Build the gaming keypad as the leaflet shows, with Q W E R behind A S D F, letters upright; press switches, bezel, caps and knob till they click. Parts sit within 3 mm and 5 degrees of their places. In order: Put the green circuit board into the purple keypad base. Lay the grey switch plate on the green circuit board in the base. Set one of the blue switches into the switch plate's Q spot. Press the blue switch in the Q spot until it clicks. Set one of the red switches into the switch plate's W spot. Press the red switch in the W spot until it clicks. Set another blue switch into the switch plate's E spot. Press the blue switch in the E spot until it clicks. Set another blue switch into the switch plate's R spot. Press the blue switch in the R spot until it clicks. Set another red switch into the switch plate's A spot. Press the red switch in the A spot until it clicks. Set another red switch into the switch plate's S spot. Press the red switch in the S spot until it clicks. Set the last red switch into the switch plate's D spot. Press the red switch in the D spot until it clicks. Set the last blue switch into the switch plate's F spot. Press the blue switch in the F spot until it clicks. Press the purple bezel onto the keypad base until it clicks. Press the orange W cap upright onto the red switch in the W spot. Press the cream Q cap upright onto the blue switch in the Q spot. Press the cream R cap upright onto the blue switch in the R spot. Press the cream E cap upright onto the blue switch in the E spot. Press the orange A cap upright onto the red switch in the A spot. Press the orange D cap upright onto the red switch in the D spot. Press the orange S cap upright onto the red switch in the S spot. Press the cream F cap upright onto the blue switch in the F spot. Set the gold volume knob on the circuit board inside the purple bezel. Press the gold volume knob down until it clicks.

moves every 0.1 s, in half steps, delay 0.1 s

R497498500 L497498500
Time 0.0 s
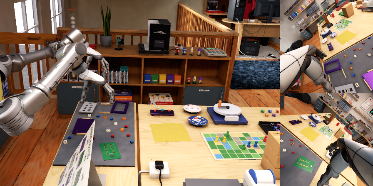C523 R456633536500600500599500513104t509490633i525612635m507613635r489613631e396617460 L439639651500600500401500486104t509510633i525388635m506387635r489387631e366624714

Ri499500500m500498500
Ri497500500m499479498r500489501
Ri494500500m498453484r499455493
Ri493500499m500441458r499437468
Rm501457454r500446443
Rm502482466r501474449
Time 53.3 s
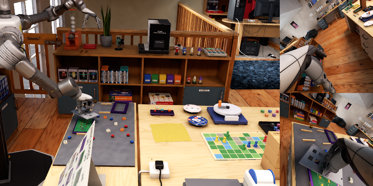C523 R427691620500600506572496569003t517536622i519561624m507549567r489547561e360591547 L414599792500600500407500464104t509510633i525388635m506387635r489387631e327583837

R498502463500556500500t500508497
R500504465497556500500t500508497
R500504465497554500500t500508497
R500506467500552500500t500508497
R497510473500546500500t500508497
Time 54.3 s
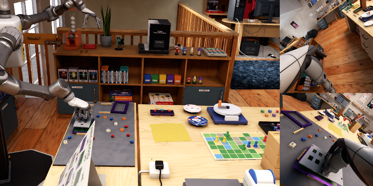C523 R428695605503600505600497500003t517536622i519561624m507549567r489547561e341614544 L414599792500600500407500464104t509510633i525388635m506387635r489387631e327583837

Rt500508497
R497498503500500497500t500508497
R497502503502500491500t500508497
R496506504502500489500t500508497
R496508504t500508497
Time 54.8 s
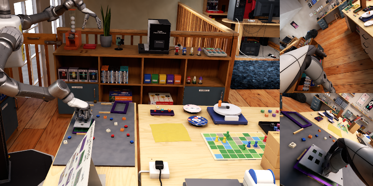C523 R428695605506600506600494500003t517536622i519561624m507549567r489547561e339616544 L414599792500600500407500464104t509510633i525388635m506387635r489387631e327583837

R497510503501500496500t500508497
R499512501t500508497
R497512500t500508497
R497506500t500508497
Rt500508497
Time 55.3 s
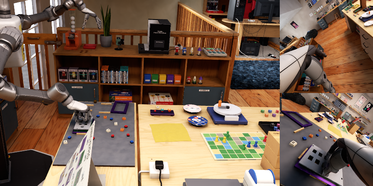C523 R428699606509599506600491500003t517536622i519561624m507549567r489547561e336622545 L414599792500600500407500464104t509510633i525388635m506387635r489387631e327583837

Rt500508497
Rt500508497
Rt500508497
R499496499t500508497
R499498499499502501500t500508497
R497502500t500508497
R499506501t500508497
R497508500t500508497
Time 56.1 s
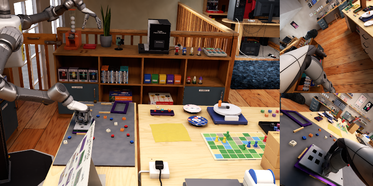C523 R428699605508599506600492499003t517536622i519561624m507549567r489547561e336623546 L413599792500600500407500464104t509510633i525388635m506387635r489387631e327583837

R497506500t500508497
R497504500t500509497
Rt500509497
R499500501t500508497
Rt499508497
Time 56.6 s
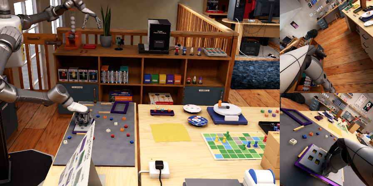C523 R428701605508599506600492499003t517536622i519561624m507549567r489547561e336625546 L413599792500600500407500464104t509510633i525388635m506387635r489387631e327583837

Rt499508497
Rt499509497
Rt500506498i501495498
Rt500501500i500499500
Rt500499500i500501500
R497500500
Rt500498500i500502500
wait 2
R497496500t500497501
R497494500
R499492501
R499488501
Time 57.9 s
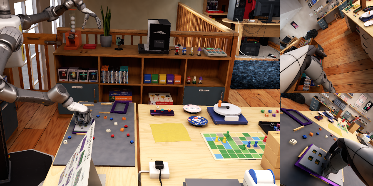C523 R428701605508599506600492499007t517533622i519563624m507549567r489547561e336624546 L413599792500600500407500464104t509510633i525388635m506387635r489387631e327583837

R497482500t500501500i499503500m500499505r500498504
R497482500m500498508r500497507
Rt500502500m500499509r500497507
Rt500502500i500501499m499500507r500499506
Rm499500505r500500504
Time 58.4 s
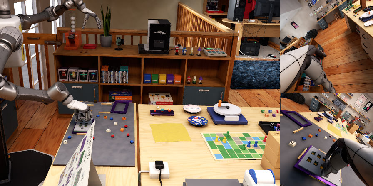C523 R428698605508599506600492499007t517534622i518566624m507547575r489544567e336622545 L413599792500600500407500464104t509510633i525388635m506387635r489387631e327583837

hold
R497492500t500498500i500502500m500500502
R497482497t499494500i499506500r500500501
R492474485499502499500t499493500i499506500
R480472454497508500500t499495500
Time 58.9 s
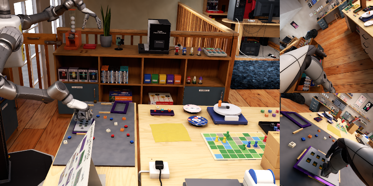C523 R428696605509599506600492499011t517532622i518570624m507547580r489544571e336621545 L414599792500600500407500464104t509510633i525388635m506387635r489387631e327583837

R467478424496514502500e454448482
R456488403496520502500e440452486
R454498393494522500500e433462490
R456508391493522502500e433478496
R462516405494518503500e445494501
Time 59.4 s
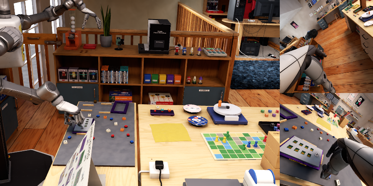C523 R419692582508600501598492484016t516528622i518573624m507547580r489544571e323609541 L413598792500600500407500464104t509510633i525388635m506387635r489387631e327583837

R473522435496512502500e465506503
R483520465497508500500
R492512488497504500500
hold
hold
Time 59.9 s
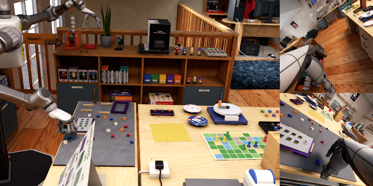C523 R414697570507600498597493476016t516528622i518573624m507547580r489544571e314609542 L414599792500600500407500464104t509510633i525388635m506387635r489387631e327583837

R500514511500498500500t500501500i500499500
R502532521t501504500i501496500
R502534515t501505500i501495500
R499526507t501505500i501495500
Rt501505500i500495500
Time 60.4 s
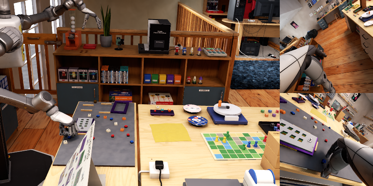C523 R415703572506600498597493477010t517532622i518569624m507547580r489544571e315615543 L414599792500600500407500464104t509510633i525388635m506387635r489387631e327583837

R497502500t501505500i500495500
Rt501505500i500495500
R499498501t501505500i501495500
Rt501505500i501495500
Rt500502499i500497498
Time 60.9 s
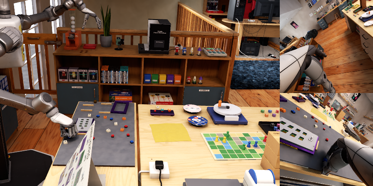C523 R415704572507600498597493477001t518538623i519564625m507547580r489544571e315617543 L413599792500600500407500464104t509510633i525388635m506387635r489387631e327583837

Rt500505498i500494497m500500497r500500497
Rt500507497i501492495
R497496500t500507497m500500496r500500497
R497484503t501505498i501495498m500500497r500500497
R500470508499498499500m500500497r500500497
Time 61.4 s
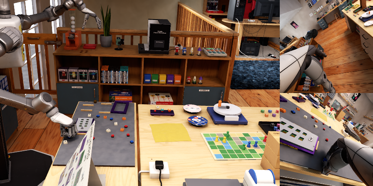C523 R414704572506600498597493477000t518538622i519562623m507547576r489544568e315617543 L413599792500600500407500464104t509510633i525388635m506387635r489387631e327583837

R511460538497494497500i501496499m500500497r500500497e525478493
R523460570496492496500e544496497
R531470596494490495500t501506498i501495498m500501498r500501498e561524505
R536480609494488495500e571544511
R540488616494486495500t501507498i501493497m500501497r500501498e580558519
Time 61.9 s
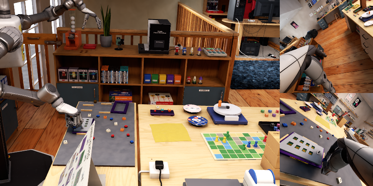C523 R420696588510599495598489484001t518538622i519563624m507547573r489544564e322616543 L413599792500600500407500464104t509510633i525388635m506387635r489387631e327583837

R537494613494486495500t501508498m500500497r500501498e579568529
R534500605495486493500e569574537
R529506592497488494500t501508497m500501498r500501498e560570539
R518512563498492496500e540552531
R508514532
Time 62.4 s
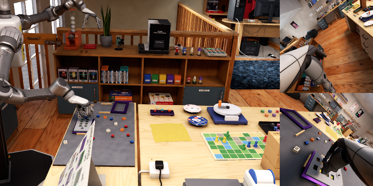C523 R429696613516598491599484495000t518539622i519563624m507548569r489546562e341634551 L414599792500600500407500464104t509510633i525388635m506387635r489387631e327583837

R502510510
R499504501
hold
hold
R497500500
R497504500
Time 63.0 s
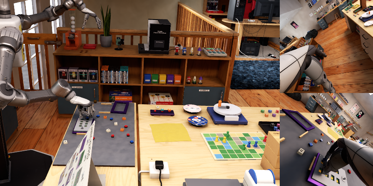C523 R431698618517598492598483496001t518539622i519563624m507549568r489546561e343639553 L413599792500600500407500464104t509510633i525388635m506387635r489387631e327583837

R497506500500498500500
R497506500
R494502503
R495500506501500501500
R496502504507500507500
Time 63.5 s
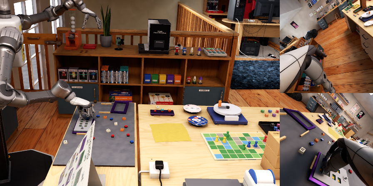C523 R431700618517598492598483497001t518539622i519563624m507549568r489546561e343639554 L413599792500600500407500464104t509510633i525388635m506387635r489387631e327583837

R497504500513500512500
R500504497516500518500
R503502494518500519500
R501502496512500514500
R500500497
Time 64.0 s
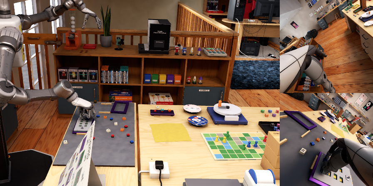C523 R431701618505600503600495496001t518539622i519563624m507549568r489546561e345634551 L413599792500600500407500464104t509510633i525388635m506387635r489387631e327583837

R499500499501500501500t501506498i501494498
hold
Rt501505498i500495498m500499501r500500501
Rt501504499i500496499
Rt500501500i500499500m500500501
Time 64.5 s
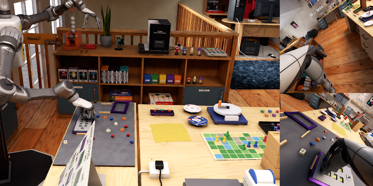C523 R431701618502600506600498496001t518539622i519563624m507549569r489546561e346632551 L413599792500600500407500464104t509510633i525388635m506387635r489387631e327583837

Rt500500499i501500500m500501499r500500499
Rt500499500i500501500m500501499r500500499
Ri500501500
Rt500499500i500502500
Rt500497500i500504500
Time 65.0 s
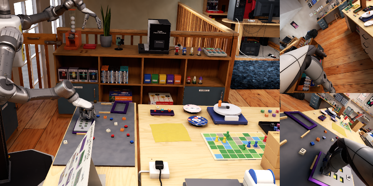C523 R431701618502600506600498496003t518537622i519563623m507549568r489546561e345632551 L413599792500600500407500464104t509510633i525388635m506387635r489387631e327583837

Rt499495500i499505500
Rt499496500i499505501
Ri499504501
Ri500503501
R500492500
R500486500t500501500
